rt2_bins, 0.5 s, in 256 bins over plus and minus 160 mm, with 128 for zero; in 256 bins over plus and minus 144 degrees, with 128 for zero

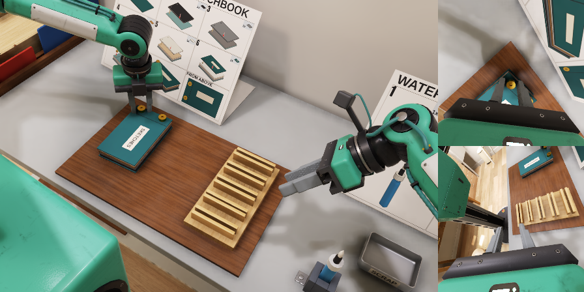R 464 -224 215, -39 62 -68, 91 15 -39, 36. L 568 218 53, 0 0 -100, 70 -71 0, 28. Base. Camera 44 -311 771, 57 32 -76, 56 -83 7

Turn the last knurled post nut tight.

0 128 128 128 128 128 128 171 127 129 135 128 128 128 163 128 128 128
